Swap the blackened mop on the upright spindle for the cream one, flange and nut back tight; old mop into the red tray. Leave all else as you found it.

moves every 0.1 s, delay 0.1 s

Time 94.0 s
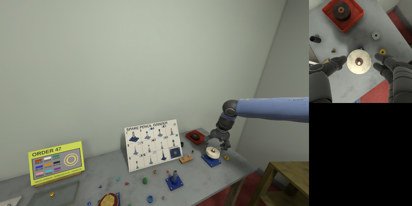C520 R614641411508596529596501471073t500451676i515547677m485547676e666524302

R537498534490510502500t500511489i500496496m500496497
R537509534490511502500t500508498i500498501m500497501
R533518530491510501500t500499500i500498495m500498495
R527527524492509500500t500497499i500497492m500497492
R519533517493509500500t500498495i500498493
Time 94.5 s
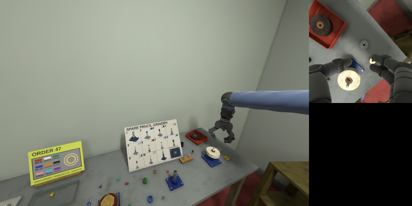C520 R632643427506599509589499455048t500465665i515536667m485535667e653527317

R511537510494508500500t500502496i500501500m500502500
R506536505495506499500t500505499i500496499m500496499
R503529503497504499500t500499500i500499500m500499499
R500519501498503499500t500500501i500498499m500498499
R500510499t500499498i500502500m500501500
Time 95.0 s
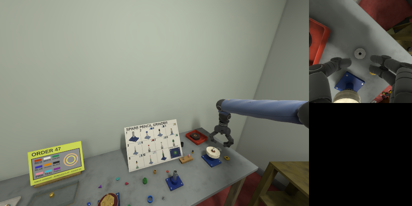C520 R639661433506600497583494444044t500466661i515532660m485532660e642541330

Rm500501500
R499499499i500501500
hold
hold
R499502500
R499506500
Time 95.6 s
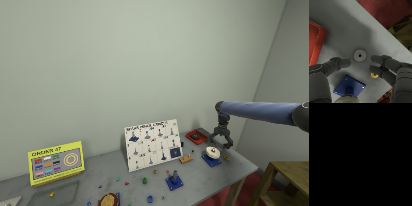C520 R639664433506600496582493443047t500465659i515534660m485533660e641543331

R499512499
R499516499
R499518499
R499516499
R499513499
